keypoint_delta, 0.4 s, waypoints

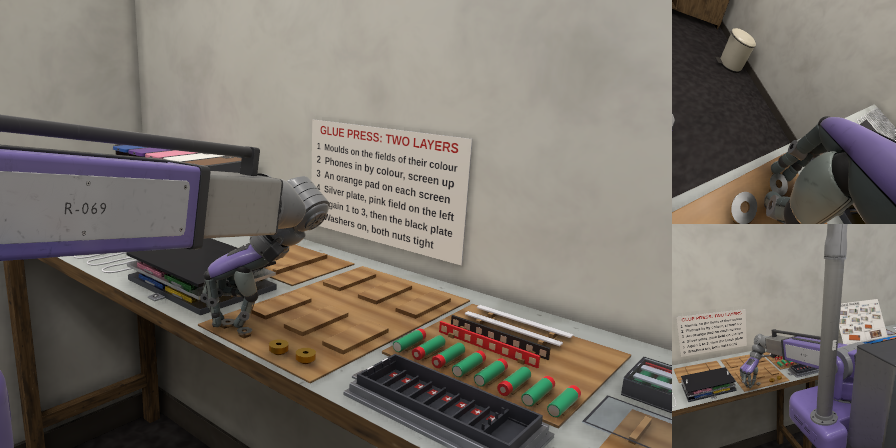R -165 418 925, -3 100 1, -97 -3 22, 19, tips 15 30 122, 24 63 123, 6 65 123, -9 31 79, -18 32 71. Base. Camera 1237, 1 27 96, 100 -2 0

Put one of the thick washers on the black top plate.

R500501500483499504517501496t501512496i499494499m499492497r500499495l502499495 B500500500
